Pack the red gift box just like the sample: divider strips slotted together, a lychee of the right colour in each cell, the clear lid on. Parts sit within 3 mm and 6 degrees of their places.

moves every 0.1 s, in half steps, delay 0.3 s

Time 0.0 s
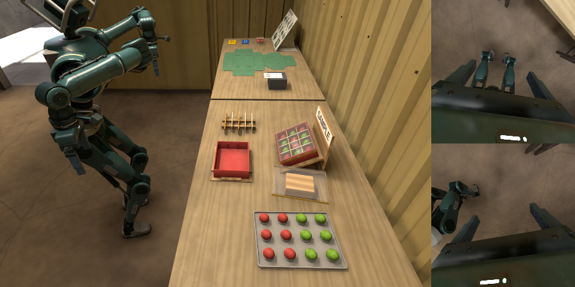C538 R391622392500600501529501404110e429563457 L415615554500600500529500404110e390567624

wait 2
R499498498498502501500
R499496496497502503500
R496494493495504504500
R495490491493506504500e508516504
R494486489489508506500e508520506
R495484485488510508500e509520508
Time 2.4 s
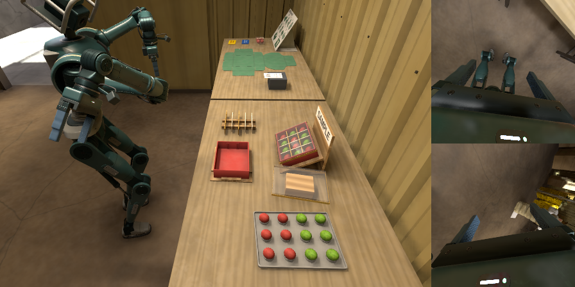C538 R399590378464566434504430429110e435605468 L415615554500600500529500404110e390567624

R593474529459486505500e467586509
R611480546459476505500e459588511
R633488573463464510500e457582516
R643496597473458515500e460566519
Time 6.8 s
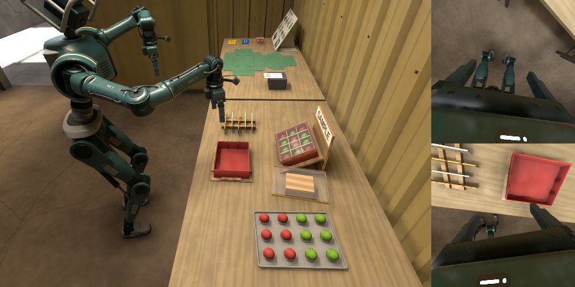C538 R493637477505600499523498403110e427597440 L415615554500600500529500404110e390567624

R496504482501516504500e495494491
R498504486501512504500
R497502490501508502500
hold
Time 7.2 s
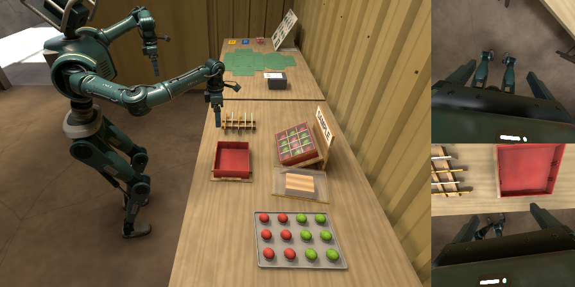C538 R492638473501600500507500400110e426596438 L415615554500600500529500404110e390567624

hold
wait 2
B501498500
B503494499
B504491499
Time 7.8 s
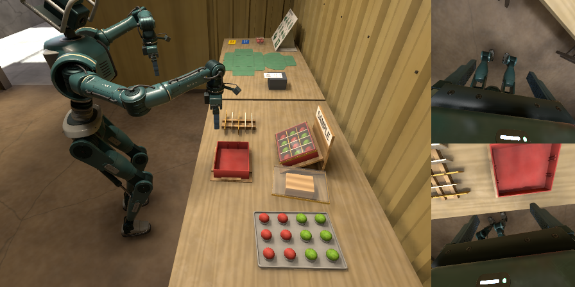C538 R492639471500600500504500400110e426596437 L415615554500600500529500404110e390567624

B506488498
B507486498
B509483497
B510480497
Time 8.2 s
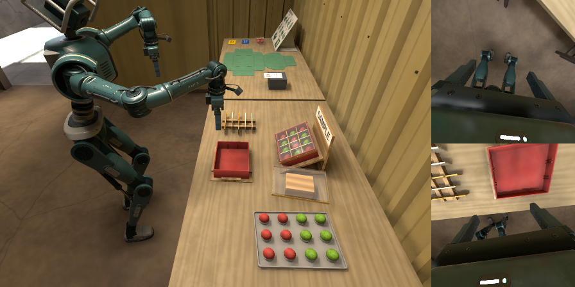C538 R494639468500600500503500400110e428596434 L418615551500600500528500404110e393567621

B511477497
B512475497
B513472496
B514470495
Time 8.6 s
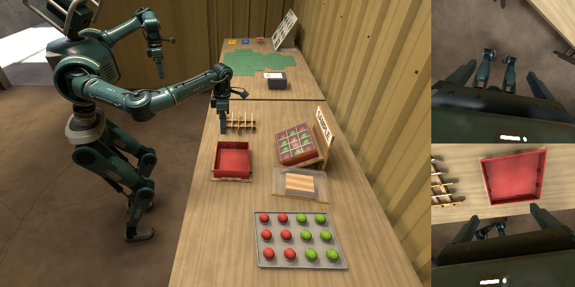C538 R500639460500600500503500400110e434596426 L424615543500600500528500404110e400567613

B515469495
B516467495
B517465495
B518464495
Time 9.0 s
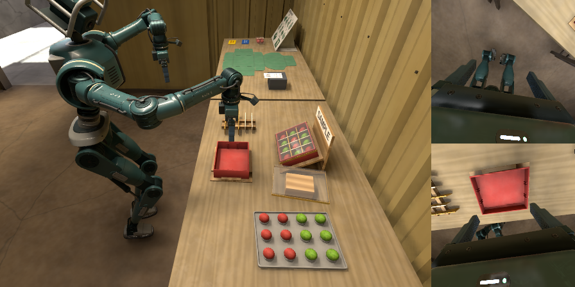C538 R508639447500600500501500400110e442596414 L434615531500600501526500404110e410567602

B519462495
B519461495
B519461494
B519461494
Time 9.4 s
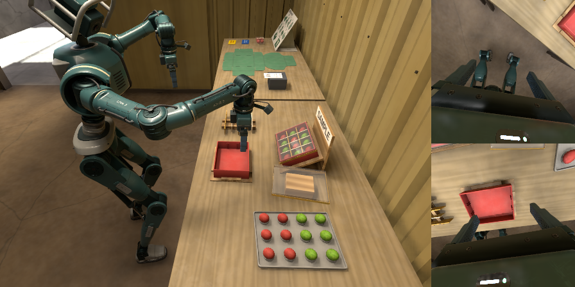C538 R519639432500600500500500400110e452596400 L446615517500600500525500403110e423567588

B519460494
B519460495
B519460495
B519460494
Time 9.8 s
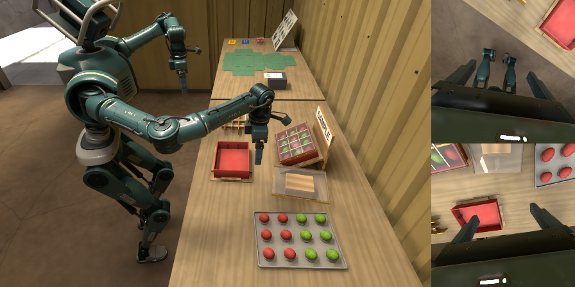C538 R530639414500600500498500400110e462596384 L458615501500600500523500403110e437567572

B519461494
B519462494
B518463495
B517464495
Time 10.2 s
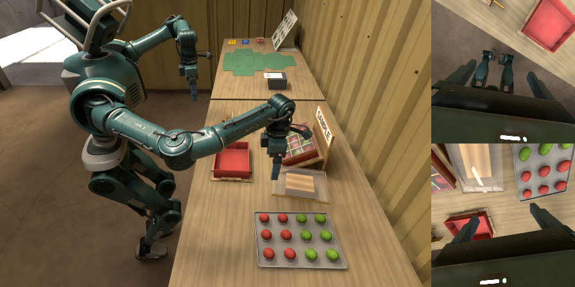C538 R540639397500600500496500400110e472596367 L470615485500600501522500402110e450567556

B517466495
B516468495
B515470496
B514471496
